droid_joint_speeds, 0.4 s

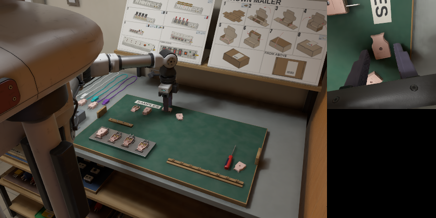R joints -35 89 95 77 89 85 42, 845 -35 844, 0 -1 -100, 99 11 0, 40. Torso joints 623. Base. Camera -130 -481 1505, 76 37 -54, 43 -90 0

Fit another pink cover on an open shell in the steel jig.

[0.01, -0.03, 0.02, -0.01, 0.02, -0.03, 0.01, 0.64, 0.000, 0.000, 0.000, 0.000]
